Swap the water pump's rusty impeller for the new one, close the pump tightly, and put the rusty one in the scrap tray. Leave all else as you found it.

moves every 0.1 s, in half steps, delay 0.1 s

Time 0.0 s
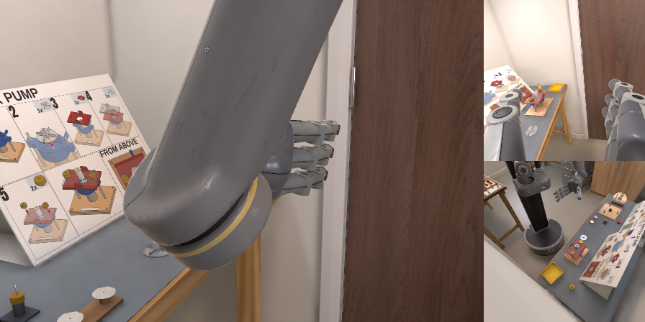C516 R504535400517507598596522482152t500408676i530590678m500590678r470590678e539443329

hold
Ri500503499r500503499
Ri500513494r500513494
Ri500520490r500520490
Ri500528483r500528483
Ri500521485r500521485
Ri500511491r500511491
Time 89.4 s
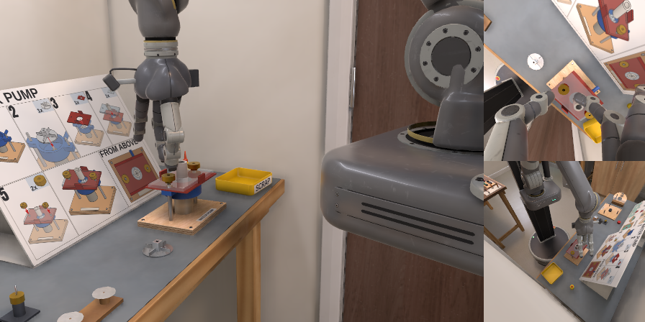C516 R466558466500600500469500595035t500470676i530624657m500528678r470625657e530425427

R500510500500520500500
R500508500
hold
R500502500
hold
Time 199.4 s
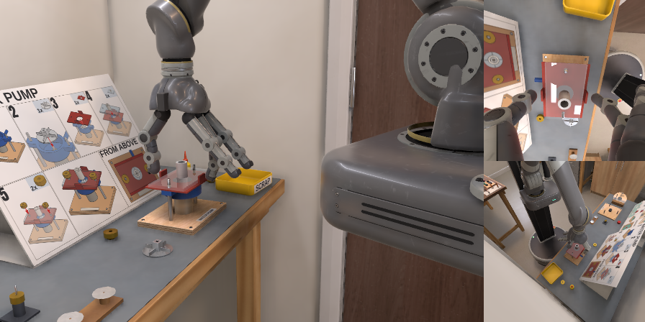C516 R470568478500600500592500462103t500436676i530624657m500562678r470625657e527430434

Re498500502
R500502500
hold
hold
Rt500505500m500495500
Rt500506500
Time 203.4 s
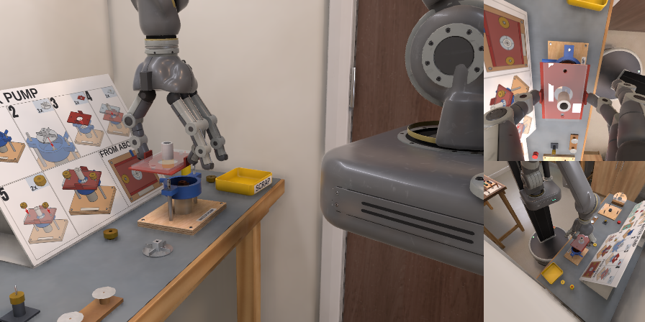C516 R464557467500600501592500462084t500444676i530595676m500551678r470596676e529425425

R442512402
R447532411
R453552422
R462562433e440526466
R465570438e431532447
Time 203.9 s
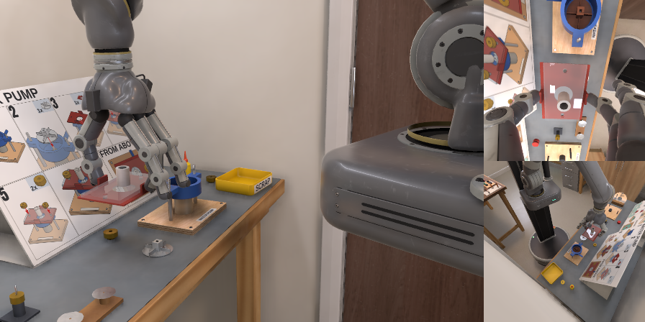C516 R449565440501600501592499462084t500444676i530595676m500551678r470596676e516430416

R462578433e426540440
R465576440e433544447
R473564453e448540457
R483548469e464530470
R490530484e478520482
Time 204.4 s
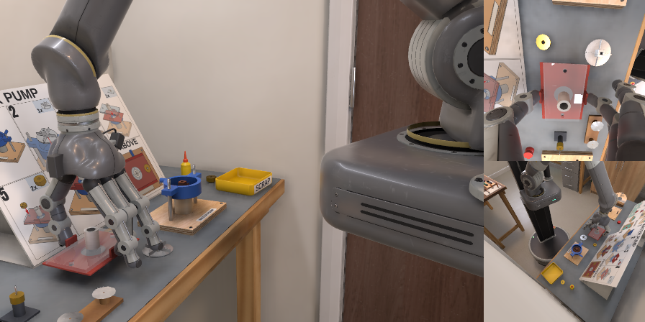C516 R440583426501600501592499462084t500444676i530595676m500551678r470596676e501439405

R497516493e488510488
R500508498e493504491
R502504500e497502493
hold
hold
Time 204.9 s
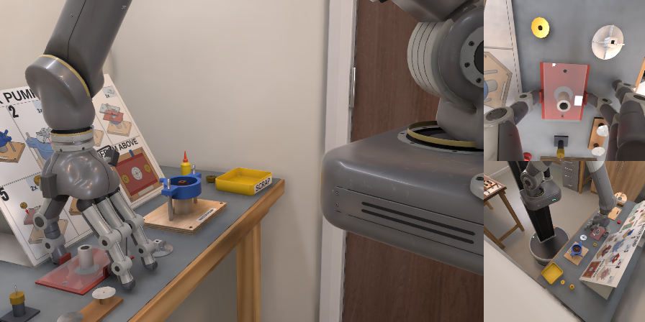C516 R439588423501600501592500462084t500444676i530595676m500551678r470596676e498442401

hold
Rt500506500m500490499
R500502500500502500500t500500499m500499500e498502490
Rt500499500m500501500e496502485
Rt500498500m500502500
R502496500e502498488
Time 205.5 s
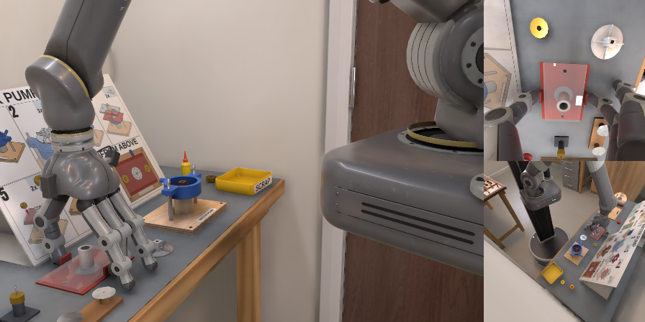C516 R439588423501600500592499461087t500442675i530595676m500553678r470596676e497443399

R502488500500498502500t500499501e505496483
R500478500e509492479
R500470500e512490478
R500466500t500498500i500510495m500506500r500510495e512488476
R498468500t500496500i500517491m500509500r500517491e510490475
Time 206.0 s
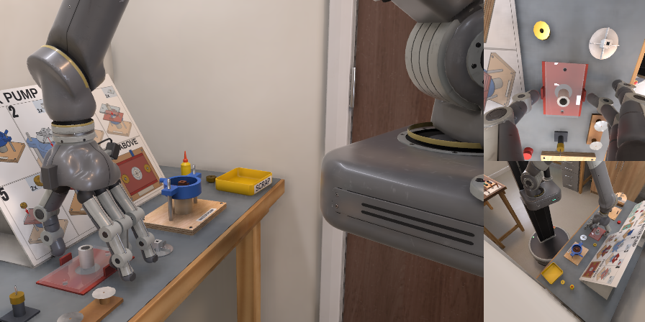C516 R439583424500600500592500462090t500440676i530595676m500554678r470596676e500440394

R500476500i500519489r500517490e507494479
R500486500t500498499i500515490r500516489e504498484
R500492500i500511492r500513490
Rt500499499i500509493r500510492
Rt500499500i500506494
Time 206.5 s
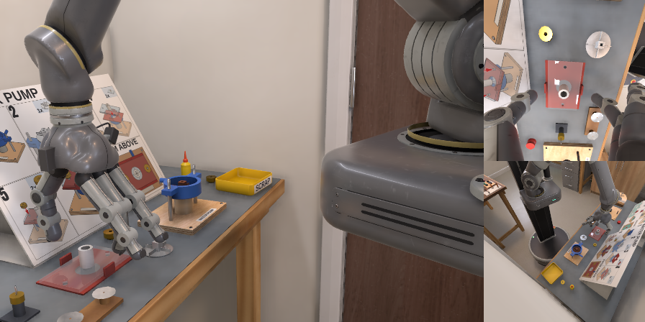C516 R439578423500600500592500462102t500436676i530620662m500562678r470620661e501439390

Ri500504496
Rt500499500
Rt500495501m500505501r500501499
Rt500490503m500514502
Rt500481502m500522501
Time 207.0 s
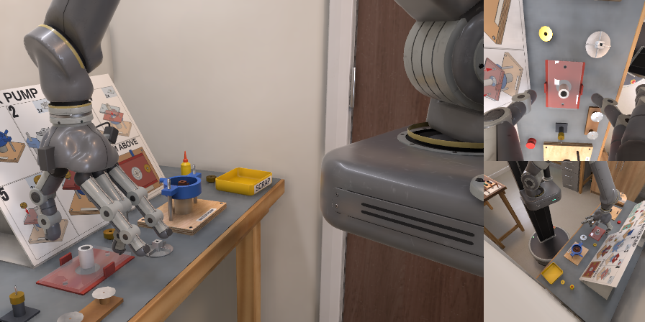C516 R439578423500600500592500462105t500435676i530624657m500563678r470624658e501439390

Rt500478500m500522499
Rt500484499
Rt500492499
Rt500495498
hold
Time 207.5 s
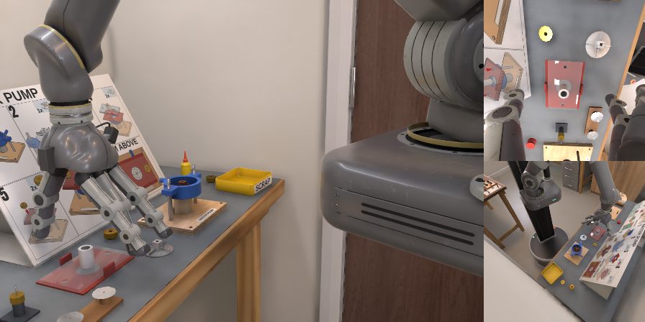C516 R439578423500600500592500462152t500410677i530624657m500590678r470624657e501439390

R500500502t500501499m500495500
R503500505t500511499m500488500
R507498509m500488500
R511494520t500510499m500489499
R516490529t500508500m500489500
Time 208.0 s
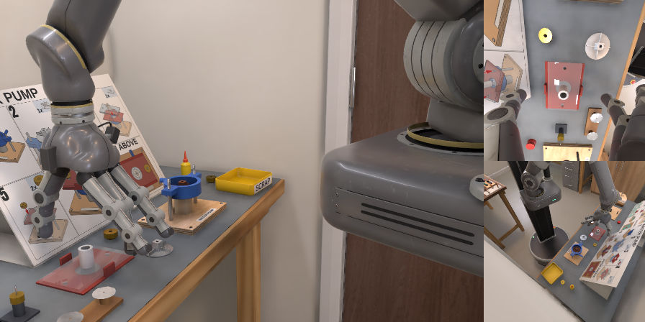C516 R440578424500600500592500462138t500418676i530624657m500579678r470624657e501439391

R521490534t500507500m500488500
R522490538t500507500m500488500
R524490540t500507500m500488500
R524488542t500507500m500488500
R524488540t500508500m500488500
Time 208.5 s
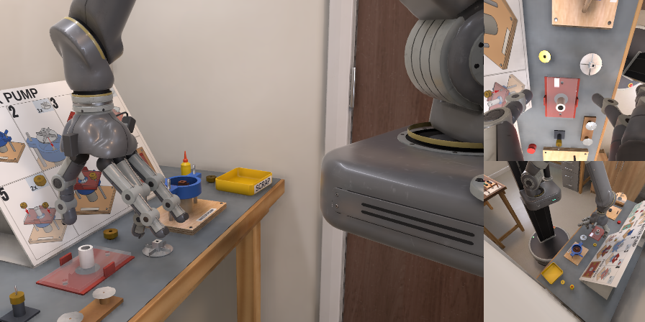C516 R446575435500600500592500462107t500429676i530624657m500560678r470624657e505436396

R524488540t500509499m500488499
R524488540t500509500m500488494
R524488540t500509499m500488488
R522488540t500510500m500487484
R522490540t500510500m500489488
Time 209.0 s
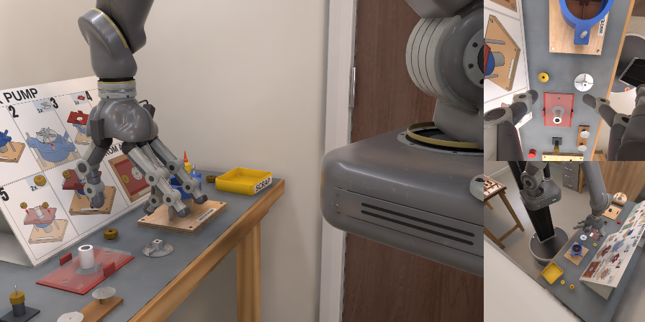C516 R452571446500600500592500462075t500441676i530624657m500539669r470624657e508434402

R524490540t500510499m500490494
R524488540t500512492m500490498
R524488540t500512487m500488499
R524488540t500512484m500495500
R524488540t500511488m500495500
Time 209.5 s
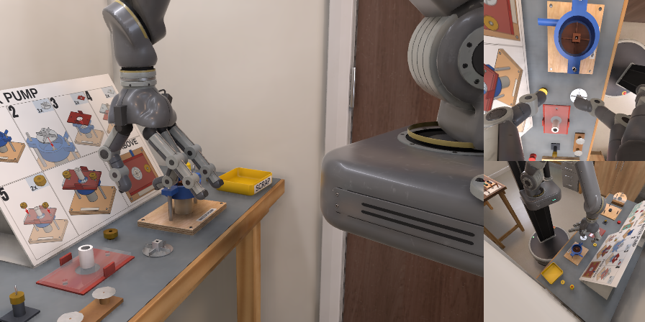C516 R458569456500600500592500462044t500457669i530624657m500524660r470624657e510432406

R524488540t500509494m500497500
R522490540t500507498
R522490540t500506500m500498500
R524488540t500506501
R524488540t500506501
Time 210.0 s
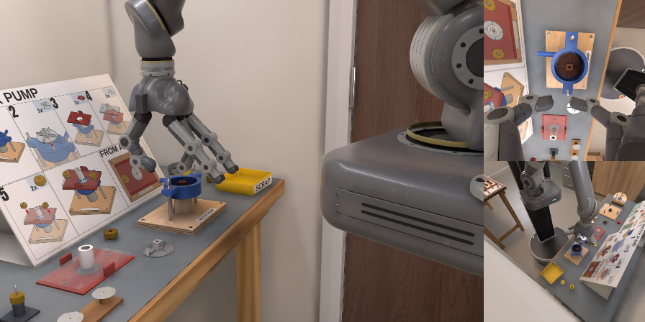C516 R465565468500600500592500462024t500471657i530624657m500519660r470624657e513431411

R522492538t500505500
R519496535t500505500
R514500526t500500499m500498499
R509506518t500502499i500497503m500495498r500496503
R505508509t500501500i500501500m500499500r500500501
